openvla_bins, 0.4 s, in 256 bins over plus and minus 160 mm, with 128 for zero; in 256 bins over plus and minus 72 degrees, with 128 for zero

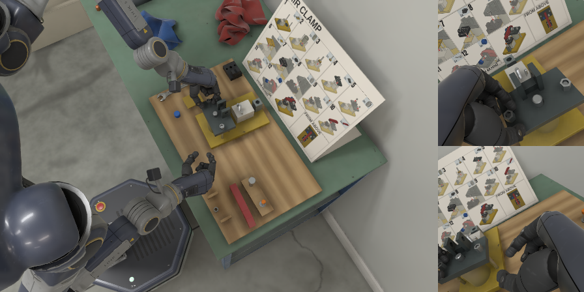R -45 27 970, 9 -64 76, 100 8 -5, 10, tips 15 29 124, 15 64 125, 6 43 74, -10 40 66, -21 39 59. L -34 -128 1055, 11 61 78, -94 32 -11, 10, tips 15 -29 124, 15 -65 125, 6 -43 74, -10 -40 66, -21 -39 59. Base. Camera 1049, -2 -37 -93

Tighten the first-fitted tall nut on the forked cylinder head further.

128 128 128 128 128 128 26 128 128 128 128 128 128 128 128 128 128 128 128 128 128 128 128 126 129 128 112 88 25 128 128 128 128 128 128 128 128 128 128 128 128 128 128 128 128 128 128
